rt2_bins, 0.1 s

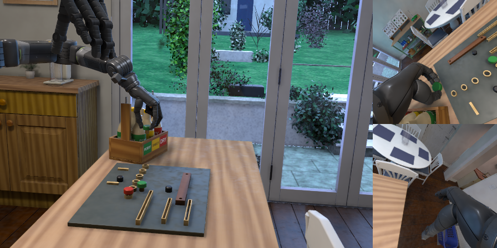R 595 -287 460, 0 0 -100, 94 -34 0, 96, tips 15 -12 123, 21 106 124, 4 106 125, -13 107 122, -28 104 102. L 494 408 170, 0 -1 -100, -100 -9 0, 21, tips 15 -28 124, 24 -63 126, 6 -65 125, -10 -42 56, -22 -42 51. Base. Camera 898 -899 494, -19 96 -23, 98 21 4

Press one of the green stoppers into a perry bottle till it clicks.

0 128 128 128 128 128 128 0 128 128 128 128 128 128 128 128 128 128 128 128 128 128 128 124 144 138 129 128 128 238 128 128 128 128 128 128 128 128 128 128 128 128 128 128 128 128 128 128
